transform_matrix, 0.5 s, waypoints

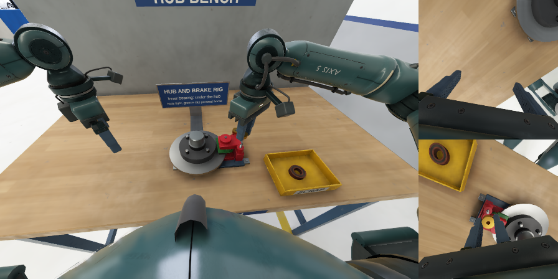R 395 -134 132, 1 0 -100, -61 79 -1, 23. L 410 245 142, 0 0 -100, -81 -58 0, 110. Base. Head -5 46. Camera 110 -7 413, 69 -6 -72, -9 -100 0
right matrix: -0.790 -0.614 0.011 0.395 -0.614 0.790 0.001 -0.134 -0.009 -0.006 -1.000 0.132; gripper: 0.023
left matrix: 0.584 -0.812 -0.004 0.410 -0.812 -0.584 0.000 0.245 -0.002 0.004 -1.000 0.142; gripper: 0.110
base: 0.000 0.000 0.000
head: -0.089 0.803

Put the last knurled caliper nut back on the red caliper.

right matrix: -0.789 -0.614 0.012 0.396 -0.614 0.789 0.001 -0.135 -0.010 -0.006 -1.000 0.117; gripper: 0.014
